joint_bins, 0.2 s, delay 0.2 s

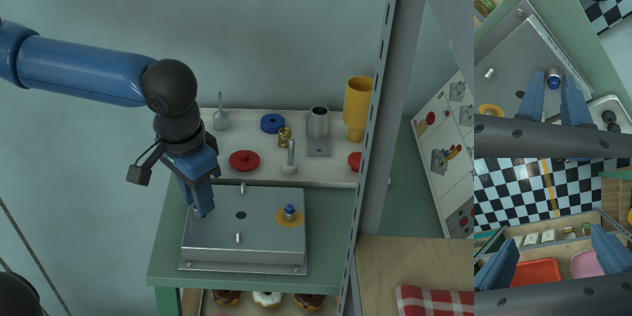R joints 20 -12 119 0 -107 -20, 341 -310 161, 0 0 -100, 0 100 0, 94. L joints -15 -9 99 -7 -85 59, 393 162 66, 11 10 -99, -69 73 -1, 25. Torso joints 845. Base. Camera 518 -504 682, -7 78 -62, 100 9 -1

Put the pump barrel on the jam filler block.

128 128 128 128 128 128 255 139 131 132 129 122 116 145 128 128 128 128
